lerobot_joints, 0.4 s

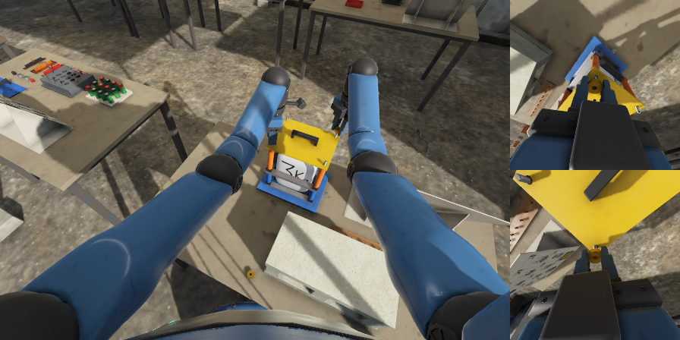R joints 8 56 50 0 -107 -130, 710 -304 318, -1 1 -100, 85 53 0, 24. L joints -25 59 45 1 -103 117, 667 -60 317, 0 -1 -100, 100 4 0, 26. Torso joints 714. Base. Head 0 54. Camera 104 -1 910, 58 0 -81, 0 -100 0
{"right_j1.pos": 8.0, "right_j2.pos": 56.3, "right_j3.pos": 50.1, "right_j4.pos": 0.4, "right_j5.pos": -106.8, "right_j6.pos": -130.2, "right_grip.pos": 26, "left_j1.pos": -24.9, "left_j2.pos": 58.9, "left_j3.pos": 44.8, "left_j4.pos": 0.7, "left_j5.pos": -103.4, "left_j6.pos": 117.1, "left_grip.pos": 27, "t1.pos": 714.0, "forward.pos": 0.0, "left.pos": 0.0, "turn_left.pos": 0.0, "pan.pos": 0.1, "tilt.pos": 54.3}

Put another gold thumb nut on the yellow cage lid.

{"right_j1.pos": 8.0, "right_j2.pos": 56.3, "right_j3.pos": 49.4, "right_j4.pos": 0.3, "right_j5.pos": -106.0, "right_j6.pos": -130.3, "right_grip.pos": 0, "left_j1.pos": -24.9, "left_j2.pos": 58.9, "left_j3.pos": 43.9, "left_j4.pos": 0.7, "left_j5.pos": -102.5, "left_j6.pos": 117.1, "left_grip.pos": 0, "t1.pos": 714.0, "forward.pos": 0.0, "left.pos": 0.1, "turn_left.pos": 0.0, "pan.pos": 0.0, "tilt.pos": 54.3}
